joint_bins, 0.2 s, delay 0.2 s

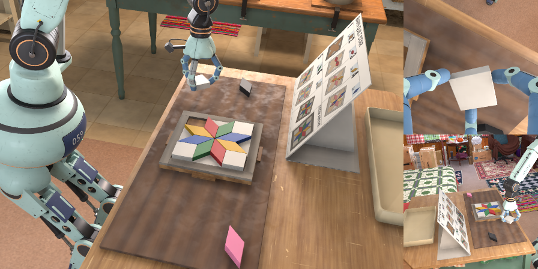R joints -23 14 111 -11 48 -56, 391 147 72, 0 -8 -100, 7 99 -8, 62, tips 0 -40 142, 33 20 141, -33 20 141. Torso joints 226. Base. Camera 639 -948 750, -16 77 -62, 97 23 4

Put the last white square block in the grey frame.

151 125 134 130 115 52 84 128 128 128 128 128 128 128 128 128 128 128 128 128
